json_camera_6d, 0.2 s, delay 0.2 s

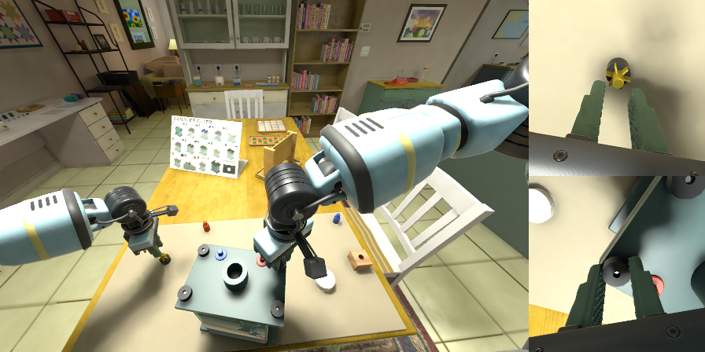R 37 187 395, 0 78 63, -78 39 -49, 24. L -338 232 560, 0 78 62, 34 59 -73, 24. Base. Camera 618, 0 -78 -62
{"right": {"position": [0.037, 0.187, 0.395], "rotation": [0.624, 0.491, -0.608, -0.782, 0.389, -0.487], "gripper": 0.024}, "left": {"position": [-0.338, 0.232, 0.560], "rotation": [0.941, -0.208, 0.267, 0.338, 0.589, -0.734], "gripper": 0.024}, "base": [0.000, 0.000, 0.000]}

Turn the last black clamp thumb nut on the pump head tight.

{"right": {"position": [0.037, 0.189, 0.393], "rotation": [-0.164, 0.613, -0.773, -0.986, -0.104, 0.127], "gripper": 0.020}, "left": {"position": [-0.338, 0.232, 0.559], "rotation": [0.941, -0.208, 0.267, 0.338, 0.589, -0.734], "gripper": 0.024}, "base": [0.000, 0.000, 0.000]}
